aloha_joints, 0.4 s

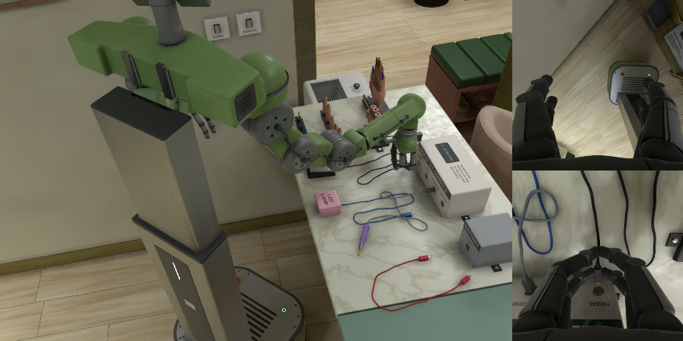R joints 20 26 20 51 139 121 72, 574 -375 50, -1 1 -100, 69 73 0, 0, tips 18 -3 147, 18 7 148, -18 11 146, -18 -11 146. L joints 34 -41 67 84 57 -143 113, 328 361 103, 0 0 -100, 0 -100 0, 126, tips 18 74 147, 18 -74 147, -18 -74 147, -18 74 147. Torso joints 756. Base. Camera -593 -778 1227, 52 49 -70, 60 -79 -11
[0.589, -0.710, 1.172, 1.469, 0.988, -2.504, 1.969, 1.00, 0.018, 0.074, 0.147, 0.018, -0.074, 0.147, -0.018, -0.074, 0.147, -0.018, 0.074, 0.147, 0.346, 0.448, 0.353, 0.898, 2.420, 2.114, 1.256, 0.00, 0.018, -0.003, 0.147, 0.018, 0.007, 0.148, -0.018, 0.011, 0.146, -0.018, -0.011, 0.146, 0.756, 0.000, 0.000, 0.000]

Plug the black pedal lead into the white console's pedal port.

[0.588, -0.709, 1.172, 1.467, 0.987, -2.504, 1.970, 1.00, 0.018, 0.074, 0.147, 0.018, -0.074, 0.147, -0.018, -0.074, 0.147, -0.018, 0.074, 0.147, 0.355, 0.513, 0.311, 0.842, 2.445, 2.087, 1.282, 0.00, 0.018, 0.027, 0.125, 0.018, -0.036, 0.114, -0.018, -0.029, 0.118, -0.018, 0.029, 0.118, 0.756, 0.000, 0.000, 0.000]
